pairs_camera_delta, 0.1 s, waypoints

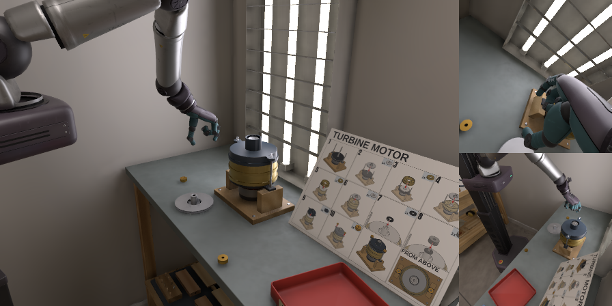R -84 -40 1189, 1 93 37, 88 -19 43, 43, tips 15 7 118, 15 86 120, 6 44 74, -10 40 66, -21 39 59. Base. Camera 572, -1 -93 -37

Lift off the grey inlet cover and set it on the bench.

position x=+50 y=-27 z=-44 rotation rx=-0.5 ry=+3.3 rz=+1.3 grip=+1 thumb thumb_x=+0 thumb_y=+0 thumb_z=+0 middle middle_x=+0 middle_y=+0 middle_z=+0 ring ring_x=+0 ring_y=+0 ring_z=+0 little little_x=+0 little_y=+0 little_z=+0 | base forward=+0 left=+0 turn_left=+0.0
